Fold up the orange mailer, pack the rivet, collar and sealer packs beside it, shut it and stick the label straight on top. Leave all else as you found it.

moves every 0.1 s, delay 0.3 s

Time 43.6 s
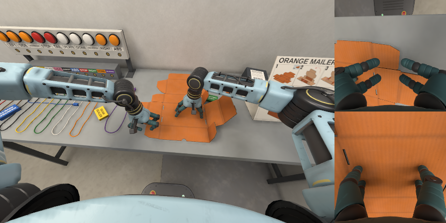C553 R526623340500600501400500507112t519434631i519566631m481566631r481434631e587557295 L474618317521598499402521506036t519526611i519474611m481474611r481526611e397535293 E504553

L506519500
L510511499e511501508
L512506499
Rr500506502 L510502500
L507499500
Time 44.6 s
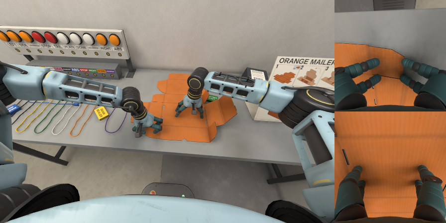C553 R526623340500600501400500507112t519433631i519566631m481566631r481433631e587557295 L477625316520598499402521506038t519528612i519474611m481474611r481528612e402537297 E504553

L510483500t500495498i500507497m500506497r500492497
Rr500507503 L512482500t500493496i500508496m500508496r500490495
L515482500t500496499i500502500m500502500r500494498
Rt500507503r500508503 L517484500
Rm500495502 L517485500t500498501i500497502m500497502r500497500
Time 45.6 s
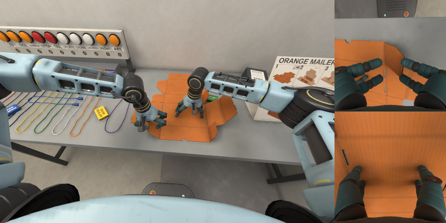C553 R526623340500600501400500507112t518434631i519566631m481566631r481434631e586557295 L481613316520598499402521506032t519526611i519477610m481478609r481525611e402532296 E504553

L489540501
L500532500
L509521499
L514509499
L517500499
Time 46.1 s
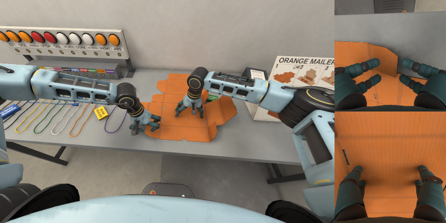C553 R526622340500600501400500507112t518434631i519566631m481566631r481434631e587557295 L474624317521598498402521506036t519526611i519474610m481474610r481526611e399537295 E504553

Rt501507503 L518490499
L520483499
L525476499
L530474498
Ri500490504 L537477498
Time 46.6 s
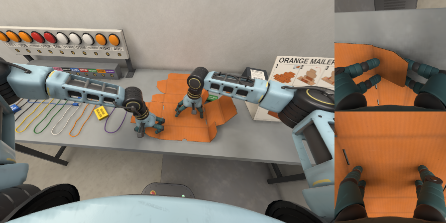C553 R526622340500600501400500507112t519434631i519566631m481566631r481434631e586557295 L481624316521598499402521506036t519526611i519474610m481474610r481526611e404536298 E504553

Rt500508502 L542484498
L544495497
L543506497e543498514
L536515497e543492510
L528520498e541488506
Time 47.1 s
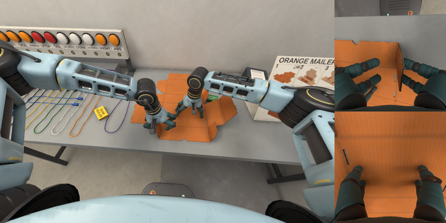C553 R526622340500600501400500507112t519434631i519566631m481566631r481434631e586557295 L496616315520598499402520506036t519526611i519474610m481474610r481527611e415533303 E504553

Rt500507502r500507503 L518518499e531488502
L510513500e521493501
Ri500489503m500494502 L504508501e510497500
L500502501
Rt500506502 L492490500501500501500
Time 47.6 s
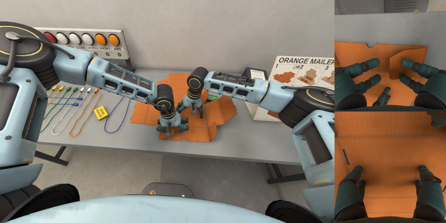C553 R526622340500600501400500507112t519435631i519567631m481566631r481434631e586557295 L505622314521598499402521506036t519526611i519474610m481474610r481526611e429529305 E504553

Rt500506503 L484480498501500502500
L476480494502500505500e490472486
L472487490504500508500e506456479
Ri500489504 L471494487505500510500e524447473
L471499486505500512500e535447469
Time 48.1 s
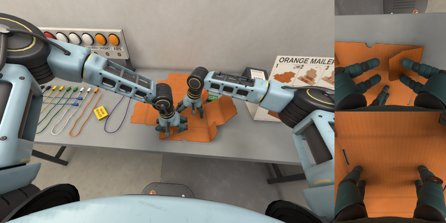C553 R526622340500600501400500507112t518434631i519566631m481566631r481434631e587557295 L501617313518598501402518507036t519526610i519474610m481474610r481526611e427524303 E504553

L471501487505499512500e539453467
Rr500508502 L473502488505499511500e537463469
Rt501507502 L481501492503499508500e527476477
Le515488488
Rt501506502
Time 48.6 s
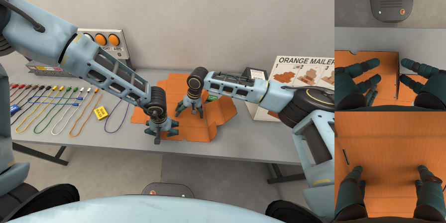C553 R526623340500600501400500507112t518434631i519566631m481566631r481434631e586557295 L489617308504600508400503507036t519526611i519474610m481474610r481526611e439505291 E504553

L499500500500500501500
Rm500494503
Rr500507503
Lm500504503r500496503
L500501501
Ri500489503 Lm500507500r500493500
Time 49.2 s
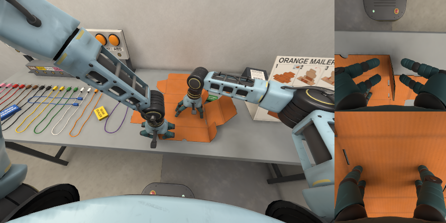C553 R526623340500600501400500507112t519434631i519566631m481566631r481434631e586557295 L487617307501600509400500507036t519526611i519474610m481474610r481526611e443502288 E504553

Rm500494502 Lm500511495r500489495
Rt500506503 Lm500511494r500489494
Lm500510494r500490494
Lm500509495r500491495
Lm500508496r500492496
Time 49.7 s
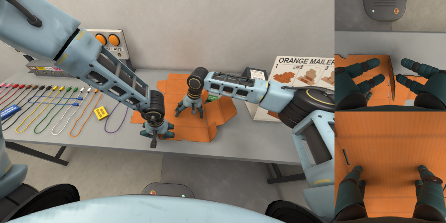C553 R526623340500600501400500507112t519434631i519566631m481566631r481434631e586557295 L487617307501600509400500507036t519526611i519474610m481485609r481515609e443502288 E504553

Rt500507502 Lm500507497r500492497
Rm500494501 Lm500507497r500493496
Lm500507496r500492495
Rr500507502
Ri500490504
hold
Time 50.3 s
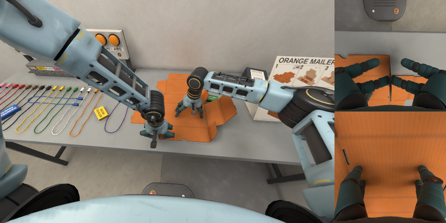C553 R526623340500600501400500507112t518434631i519566631m481566631r481434631e586557295 L487617307501600509400500507036t519526611i519474610m481493605r481507606e443502288 E504553

hold
hold
Rm500494503 L500500500
L499501500
hold
Rm500494503
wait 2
Rm500494502 L501499502
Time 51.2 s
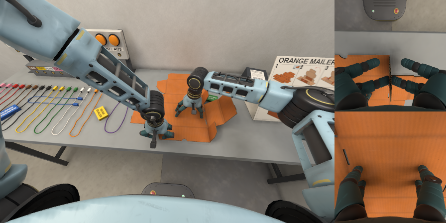C553 R526623340500600501400500507112t518434631i519566631m481566631r481434631e586557295 L487617307501600509400500507036t519526611i519474610m481493605r481507606e443502288 E504553

Rr500506503 L501498503
Rt501506502 L502495507500499500500
Ri500489503 L502493512
L502491517
L502491522
L502492527
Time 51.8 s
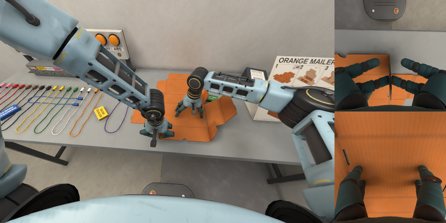C553 R526623341500600501400500507112t519434631i519566631m481566631r481434631e586557295 L487616309501600509400500506036t519526611i519474610m481493606r481507606e441502288 E504553

L502494531
Rt500506502r500506502 L502499533
L502503534
L502507533
L502511532
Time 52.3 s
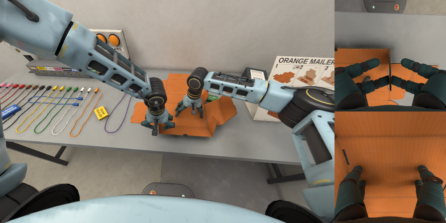C553 R526623341500600501400500507112t519434631i519566631m481566631r481434631e586557295 L488613320501600509400500506036t519526611i519474610m481493605r481507606e438505292 E504553

L502514528
Ri500490504 L502516524
L501515519
Rm500495501 L501513514
Rt500505502
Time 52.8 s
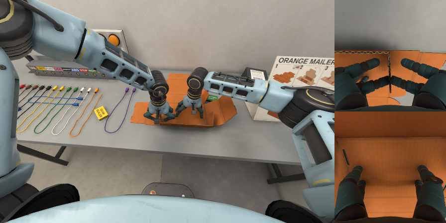C553 R526623341500600501400500507112t519434631i519566631m481566631r481434631e586557295 L488617330500600508400500506036t519526611i519474610m481493605r481507606e439512297 E504553

Rr500506501 L500505505
hold
hold
Rm500495502r500506502
hold
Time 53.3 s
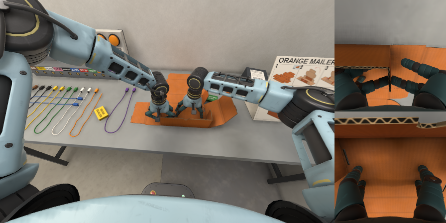C553 R526623341500600501400500507112t518434631i519566631m481566631r481434631e586557295 L488620333501600509400500506036t519526611i519474610m481493605r481507606e440514299 E504553

Ri500489503 Lm500503498r500496498
Lm500501500r500500501
Rt501506502r500506503 Lt500501501i500499501m500498500r500502500
Lt500503503i500497503m500496500r500504500
Ri500490503 L501500504t500503503i500497503m500488501r500512500
L501497508t500499500i500499500m500481504r500520503
L501493514t500498498i500502498m500485504r500515504
Rm500495503 L501489522m500492503r500508503
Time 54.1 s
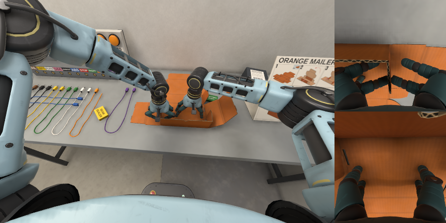C553 R526623340500600501400500507112t519434631i519566631m481566631r481434631e586557295 L488620334501600509400500506041t519529613i519472613m481488606r481512606e440515299 E504553

L499486533499500499500m500497502e487516509
Ri500490504 L495485546499501497500e477529515
L487490556497501494500e468545519
L477500562495500490500e468554519
L470509562494500487500e475556516
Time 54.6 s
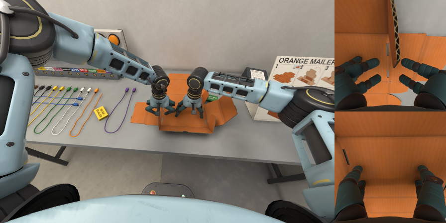C553 R525623340500600501400500507112t519434631i519566631m481566631r481434631e586557295 L489616342501600508400501506037t519527611i519473611m481474610r481526610e436519302 E504553

L468514559494500486500
L473520547495500488500
Rm500494501 L483527528
L494529513
L502524504
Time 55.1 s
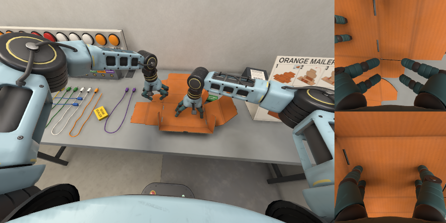C553 R526622340500600501400500507112t519434631i519566631m481566632r481434631e587557295 L479618367518598499402518506037t519527611i519474611m481474611r481526610e428540308 E504553

Rt500505502i500490503 L508516501
Rt500505503m500495502 L511509500
L511504499
L508501500
Rt500506502 L505499500
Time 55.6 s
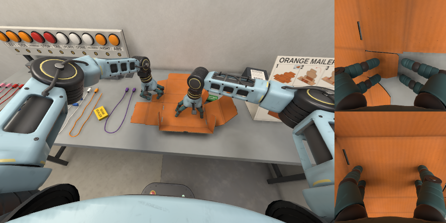C553 R526622340500600501400500507112t519434631i519566631m481566631r481434631e587557295 L478626370521598498402521506037t519527611i519474611m481474611r481526610e431548309 E504553

L504495500
Ri500491503m500496502 L504492500r500501501
L504488500
L505486500t500499499
L507484500r500499499
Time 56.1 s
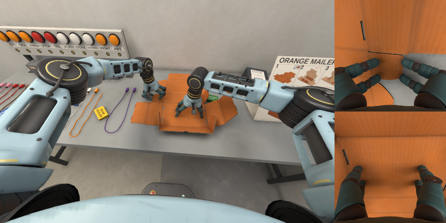C553 R526622340500600501400500507112t519433631i519565631m481565631r481434631e587557295 L480625370520598499402520506037t519527611i519474611m481474611r481527611e432547309 E504553

Rt500506502 L510483500
Ri500492503 L512482499
Rm500496501 L515483499
Rt500507502 L517484499t500498498
Rr500507502 L512485499r500499499
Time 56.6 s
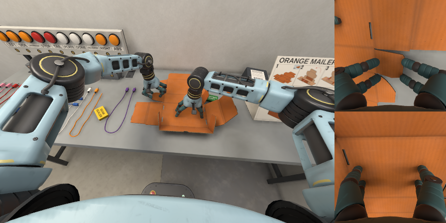C553 R526622340500600501400500507112t518433631i519565631m481566631r481434631e587557295 L482619370520598499402520506037t519527611i519474611m481474611r481527611e432544309 E504553

L500486500r500499499
L487497501
Rm500496502 L477513502t500500501
L476530502t500501501
Ri500491503 L483540501r500501501
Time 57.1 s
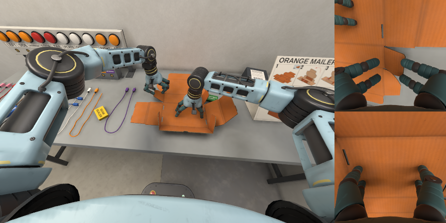C553 R525622340500600501400500507112t518434631i519566631m481566631r481434631e586557295 L484613370520598499402520506035t519525610i519474611m481474611r481526610e432541308 E504553

L494538500
Rt500505502 L505528500
Rr500505502 L513515499
L516504499
Rm500495502 L517495499
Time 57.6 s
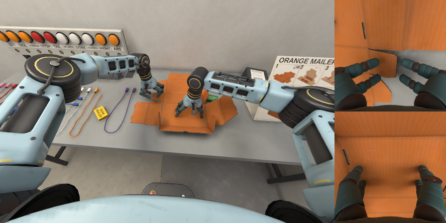C553 R526622340500600501400500507112t518434631i519566631m481567631r481435631e587557295 L477624370521598498402521506036t519526610i519474611m481474611r481527611e430547309 E504553

L519488499
Rt501506502 L522480499
L527475498
L533475498
L539480497
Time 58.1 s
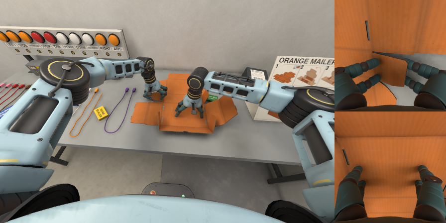C553 R526622340500600501400500507112t518434631i519566631m481566631r481434631e587557295 L484624370520598499402521506036t519526611i519474611m481474611r481527611e434547309 E504553

Rr500506503 L543489498
L544501497
Rm500495501 L540511498
L532519498r500499499
L523519499
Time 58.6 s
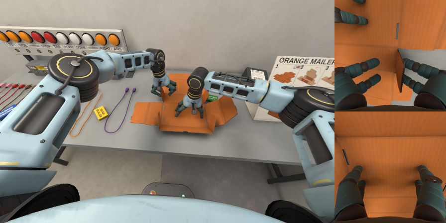C553 R526622340500600501400500507112t519434631i519566631m481566631r481434631e586557295 L500616369520598498402520506036t519526611i519474611m481474611r481527611e446546309 E504553

Rt500505503r500506502 L514517499
Rm500496502 L508511499
hold
Rt500506502 L497496500
L487481501
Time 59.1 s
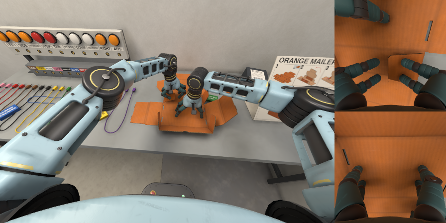C553 R526622340500600501400500507112t519434631i519566631m481566631r481434631e586557295 L509622368520598498402521506036t519526611i519474611m481474611r481526610e456553307 E504553

L475468502
Rt500505501 L462460502
Rr500505501 L453465498e450464501
L446477489
L443493479
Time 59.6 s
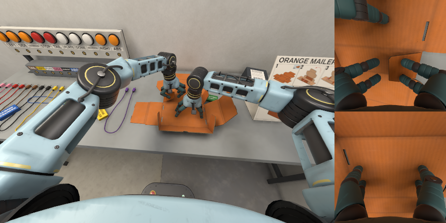C553 R526622340500600501400500507112t519434631i519566631m481566631r481434631e586557295 L503615369520598499402520506036t519526610i519474611m481474611r481526610e447546309 E504553

Rm500495502 L442504471
L442511467
Rr500505502 L443515465
L443516464e439501477
L444516464e440509474
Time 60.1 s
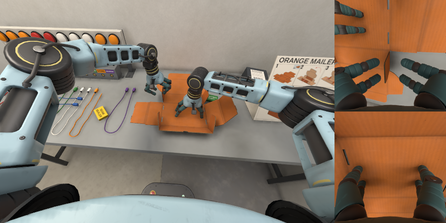C553 R526622340500600501400500507112t519434631i519566631m481566631r481434631e587557295 L482610363521598500402521506036t519526610i519474611m481474611r481526610e422534305 E504553

L447515468e445515473
L454513472
L466510480
Rt500505503r500505503 L481506488
hold
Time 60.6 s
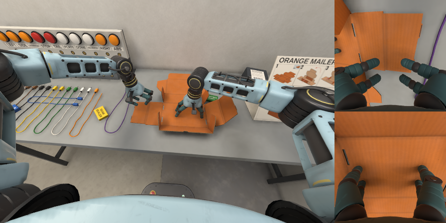C553 R526623340500600501400500507112t519434631i519566631m481566631r481434631e587557295 L460616349521598499402521506036t519526610i519474611m481474611r481526610e399537295 E504553

L498502498
Rt500506502
Rr500506502
L501502500
L501512501e500509502
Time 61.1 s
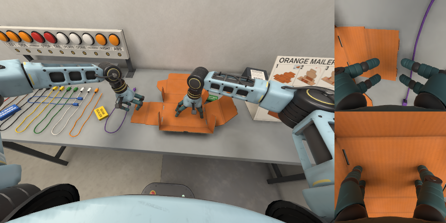C553 R526622340500600501400500507112t518434631i519566631m481566631r481434631e587557295 L453618345521598499402521506036t519526610i519474611m481474611r481526610e395538292 E504553

Rt500506502m500496502 L502522501e500517504
L503524501e502516505
L506519500
L511512499
Ri500493502 L515506499
Rm500496501 L513502500
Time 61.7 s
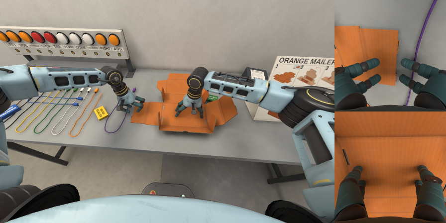C553 R526622340500600501400500507112t518434631i519566631m481566631r481434631e587557295 L454625345521598498402521506036t519526610i519474611m481474611r481526610e395542293 E504553

L508499500
Rr500506501 L504496500r500501501
L504493500
L504489500
Ri500493503r500506502 L505486500
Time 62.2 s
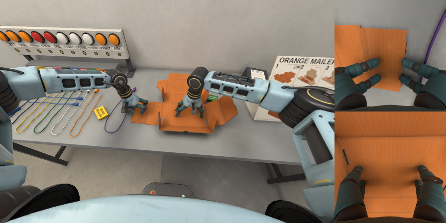C553 R526622340500600501400500507112t518434631i519566631m481566631r481434631e587557295 L457626345520598499402520506036t519526611i519474611m481474611r481526610e397542295 E504553

L506483500
L508481500r500499499
L511481500
Rr500506503 L513481499t500498499i500503499m500502499r500497499
Rt501507502 L516481499t500496499i500505498m500505498r500494498
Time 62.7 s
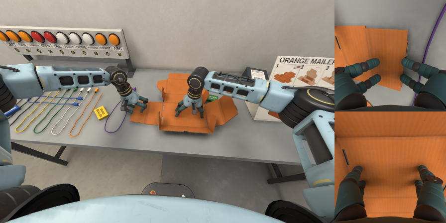C553 R526622340500600501400500507112t518434631i519566631m481566631r481434630e587557295 L458620345520598499402520506037t519527612i519474611m481474611r481527612e397540294 E504553

L514484499
Rm500497502 L496497501
L477514502t500498499i500501500m500501500r500497499
Ri500493503 L473531502t500498498i500500499m500500499r500498498
Rt500506502m500496501 L481539501t500502500i500495502m500495502r500503501
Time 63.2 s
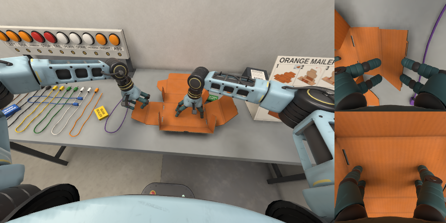C553 R526622340500600501400500507112t519434631i519566631m481566631r481434631e587557295 L462613344520598499402520506032t519526611i519478609m481478609r481526611e398537294 E504553

L496533500r500503501
L506522500i500496502
L511510500
Rt500505502 L512503499
Ri500492502 L515498499
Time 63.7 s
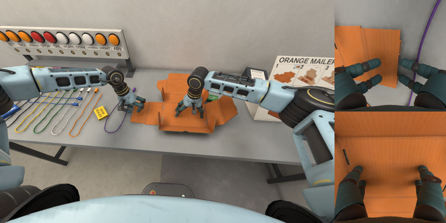C553 R526622340500600501400500507112t519435631i519566631m481566631r481434631e587557295 L455625345521598498402521506036t519526611i519474611m481474611r481526611e396543294 E504553

L519496499
L524494499
L528492498e513493508
Ri500498501 L527489498
Ri500502500m500503499 L525487498t500496497r500496497
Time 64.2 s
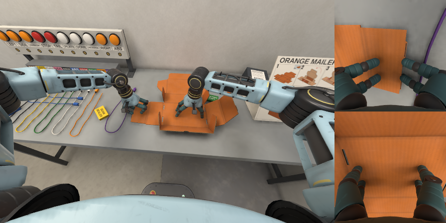C553 R527622340499600501400499507112t519433631i519563632m481564632r481433631e589557294 L459625345520598499402520506038t519528612i519474611m481473611r481528612e399543296 E504553

Ri500508499m500504499 L523481498t500496496r500495496
Ri500513498m500504499r500507502 L523474499t500495496r500495495
Ri500516496 L527468499t500495496r500495495
Ri500519495r500507502 L531466498
Rt500504502i500517494 L535466498
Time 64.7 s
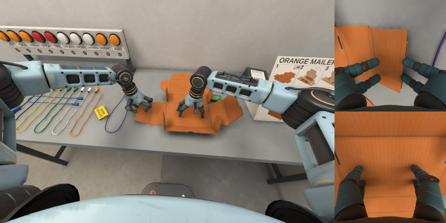C553 R527622341497600500400497507101t519435631i519552634m481564632r481433631e589557294 L465619345520598499402520506038t519528612i519474611m481473611r481528612e402539297 E504553

Ri500514495 L536465498
Ri500511496 L540467498t500500501r500500501
Ri500509496m500499500 L544473498t500501501r500501501
Rt500503501 L547480497
Ri500501499 L547486497t500501501r500501501
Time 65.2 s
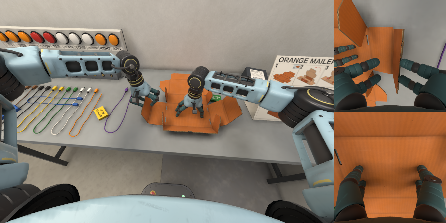C553 R526622340500600500400500507112t519435632i519568630m481567631r481435631e586557295 L476605343520598499402520506034t519524609i519474611m481473611r481524608e407533299 E504553

Ri500495502 L544493497r500501501
Ri500492503m500498501 L539498497r500501501
L528501498r500501501
Ri500493503r500506503 L516500499
Rt499503501i500493503m500498501 L498490501
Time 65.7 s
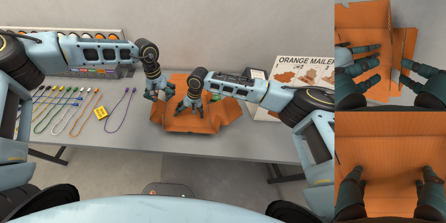C553 R526622340501600501400501507112t519434631i519572629m481567630r481434631e586557295 L495598342520598498402520506036t519526610i519474611m481473611r481526610e421530304 E504553

Ri500492503 L483480503
Ri500492503m500498501 L473473511501500502500e484487491
Ri500491503 L471474521502500504500e492488493
Ri500491503 L480487536504500508500
Rt500504502i500491504 L492502549506499512500
